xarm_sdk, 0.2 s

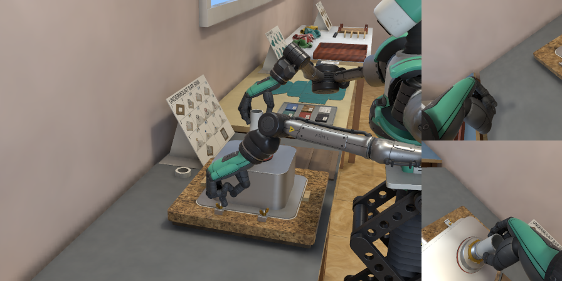R 446 -26 1052, 1 2 -100, 99 16 1, 34, tips 15 22 124, 22 71 125, 4 73 125, -12 66 122, -28 68 109. L 421 415 1003, 1 0 -100, -100 -9 -1, 0, tips 22 -44 81, 17 -48 125, 6 -43 75, -10 -40 66, -22 -38 60. Base. Camera 168 1330 1513, 28 -89 -36, -95 -30 0
right.set_servo_cartesian([445.9, -26.3, 1052.2, 179.3, -0.8, 99.1])
right.set_gripper_position(304)
right.move_thumb(14.9, 22.4, 124.2)
right.move_index(22.2, 71.1, 125.3)
right.move_middle(3.7, 72.5, 124.8)
right.move_ring(-12.0, 66.0, 121.8)
right.move_little(-27.9, 67.6, 109.5)
left.set_servo_cartesian([420.7, 414.6, 1003.0, -179.6, -0.2, -85.0])
left.set_gripper_position(0)
left.move_thumb(21.5, -43.7, 80.5)
left.move_index(17.3, -47.8, 124.5)
left.move_middle(5.8, -43.3, 74.5)
left.move_ring(-10.0, -40.5, 66.3)
left.move_little(-22.2, -38.4, 59.7)
base.move(0.0, 0.0, 0.0)

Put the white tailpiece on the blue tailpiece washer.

right.set_servo_cartesian([446.0, -26.3, 1050.1, 179.4, -0.8, 99.2])
right.set_gripper_position(326)
right.move_thumb(14.9, 21.4, 124.2)
right.move_index(22.2, 72.5, 125.2)
right.move_middle(3.7, 74.5, 124.8)
right.move_ring(-12.0, 68.3, 121.7)
right.move_little(-27.9, 69.9, 109.5)
left.set_servo_cartesian([420.9, 414.6, 1003.0, -179.6, -0.2, -85.0])
left.move_thumb(21.5, -43.7, 80.6)
left.move_index(17.3, -48.0, 124.6)
left.move_middle(5.8, -43.3, 74.4)
left.move_ring(-10.4, -40.2, 66.3)
left.move_little(-22.7, -38.3, 60.5)
base.move(0.2, 0.0, 0.0)
